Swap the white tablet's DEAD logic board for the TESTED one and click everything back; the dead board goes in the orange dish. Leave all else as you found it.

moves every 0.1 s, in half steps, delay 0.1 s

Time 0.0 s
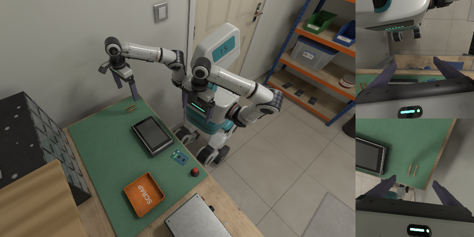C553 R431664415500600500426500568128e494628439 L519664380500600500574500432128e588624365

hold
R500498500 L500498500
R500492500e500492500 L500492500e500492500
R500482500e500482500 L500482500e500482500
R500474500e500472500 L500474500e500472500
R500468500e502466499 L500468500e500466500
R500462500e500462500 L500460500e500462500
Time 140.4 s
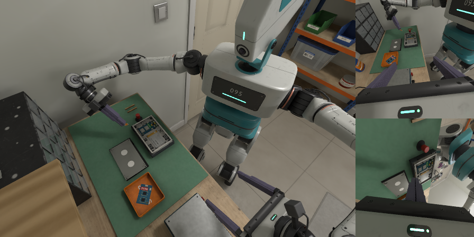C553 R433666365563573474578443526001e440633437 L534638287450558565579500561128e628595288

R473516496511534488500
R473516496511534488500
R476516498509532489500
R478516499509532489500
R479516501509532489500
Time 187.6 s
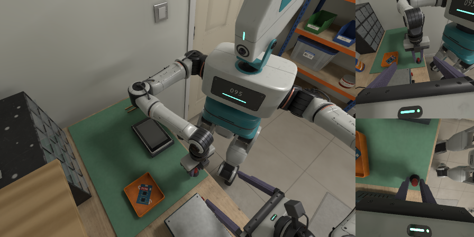C553 R517683317501600500579499561036e462618368 L534638287450558565579500561128e628595288

R485430513500500500500
R465440535
R443460555
R429480564
R425494567
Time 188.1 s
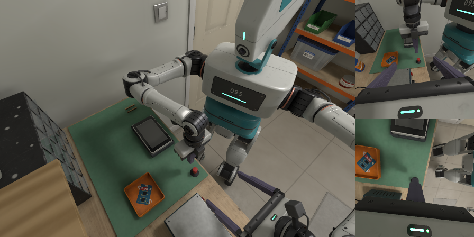C553 R509668324500600500579500561000e456611376 L534638287450557565579500561128e628595288

R426500569
R426500569
R426500569
R426500569e471504596
R426500569e479502600
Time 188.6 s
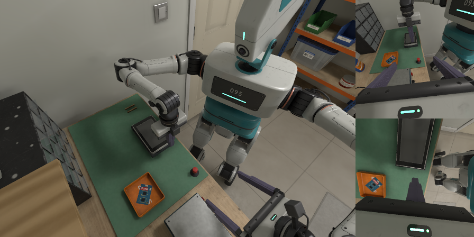C553 R488667343500600500579500561000e442614401 L534638287450557565579500561128e628595288

R428502568
R431508565
R435516558
R451532544
R470544529
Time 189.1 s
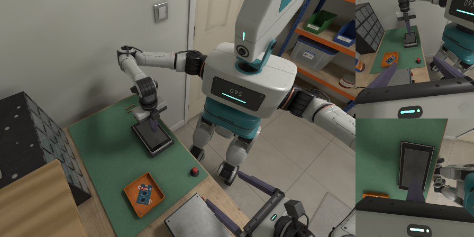C553 R469669361500600500579500561000e439617428 L534638287450557565579500561128e628595288

R484544514
R493538504
R500534500
R502530499
R500522500
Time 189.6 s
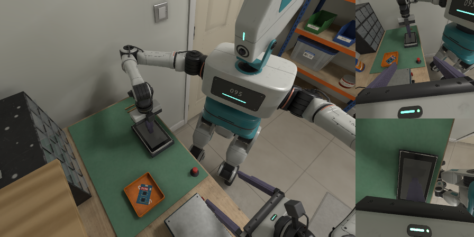C553 R464680365500600500579500561000e439621435 L534638287450558565579500561128e628595288

hold
hold
hold
R500502500
R501482502502500499540
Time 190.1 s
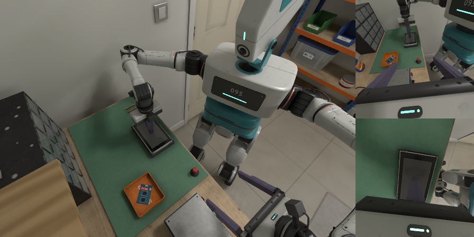C553 R464680365499600500579501561000e439621435 L534638288450557565579500561128e628595288

R498450513500500500540
R494424527498500501540
R492414534500500500540e506474523
R491414535502500499540e504476520
R491424530500502500538e506478517
